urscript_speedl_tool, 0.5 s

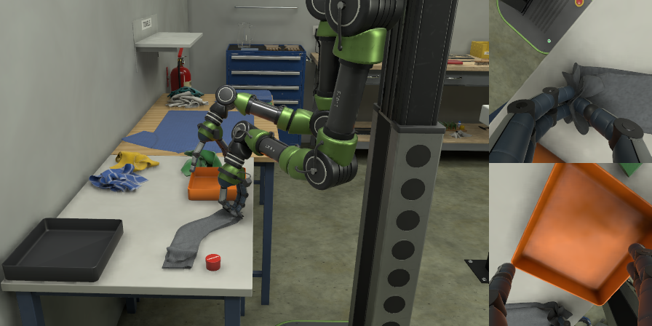R -111 580 1458, 0 100 0, 80 0 60, 126, tips 0 -75 145, 12 74 147, -12 74 146. L -25 653 1267, 8 99 6, -80 10 -60, 0, tips 0 10 145, 12 -4 146, -12 -5 147. Base. Camera 686, 0 37 93, 100 -1 0

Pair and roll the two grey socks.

speedl(in_tool([0.000, 0.000, 0.000, 0.00, 0.00, 0.00]), a=5) # right
rq_move(0) # right
set_thumb([0.000, 0.000, 0.000]) # right
set_index([0.000, 0.000, 0.000]) # right
set_middle([0.000, 0.000, 0.000]) # right
speedl(in_tool([0.000, 0.025, -0.026, 0.58, -0.01, 0.00]), a=5) # left
rq_move(255) # left
set_thumb([0.000, 0.000, 0.000]) # left
set_index([0.000, 0.000, 0.000]) # left
set_middle([0.000, 0.000, 0.000]) # left
set_base([0.000, 0.000, 0.000])
